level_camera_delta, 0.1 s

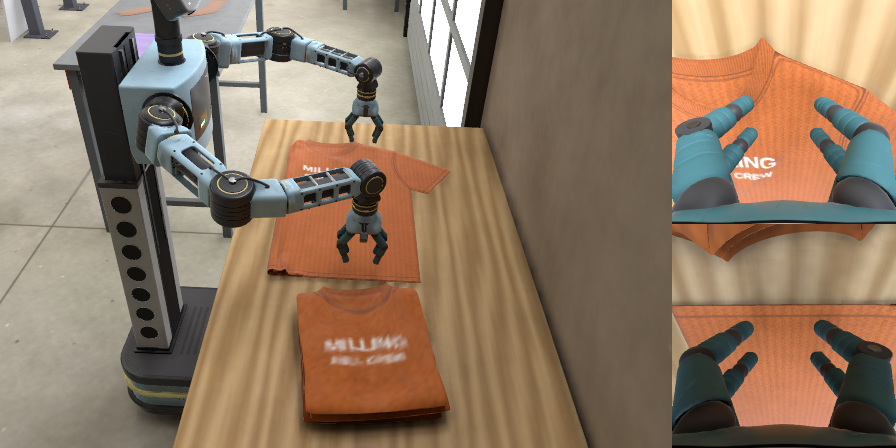R 87 954 1159, -1 100 1, -100 -1 4, 57, tips 18 -37 131, 19 36 131, -19 37 131, -19 -37 131. L 114 955 1758, -1 100 -1, 100 1 -4, 57, tips 18 37 131, 19 -37 131, -19 -37 131, -19 37 131. Base. Camera 1018, 2 60 80, 100 -3 0

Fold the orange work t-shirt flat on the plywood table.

R525510498499500499499t500499500i500500500m500500500r500500500 L526510499500500499501t500500500i500500500m500500500r500500500 B500500500
